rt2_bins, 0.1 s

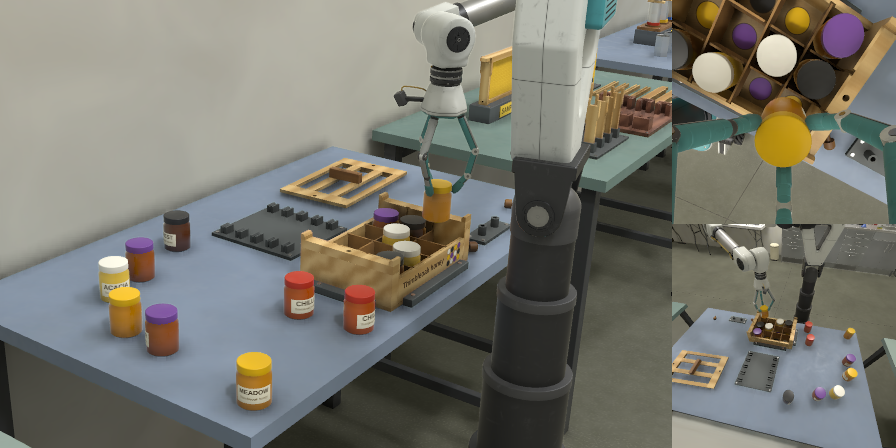R 261 -332 168, 0 0 -100, -22 -98 0, 47, tips 0 -30 199, 25 15 199, -26 15 199. Base. Camera -217 1395 800, 34 -86 -37, -92 -38 3

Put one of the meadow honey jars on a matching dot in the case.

0 128 128 128 128 128 128 208 128 128 128 128 128 128 128 128 128 128 128 128
